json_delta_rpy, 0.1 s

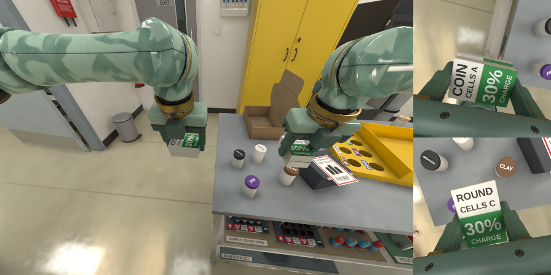R 457 -187 1057, 20 0 -98, 1 -100 1, 50. L 446 91 1065, 21 0 -98, 0 -100 0, 75. Base. Head 6 39. Camera 185 10 1305, 77 8 -63, 11 -99 0

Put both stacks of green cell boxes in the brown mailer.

{"right": {"grip": 0.43}, "left": {"grip": 0.65}, "base": {"forward": 0.0, "left": 2.4, "turn_left": 0.0}}
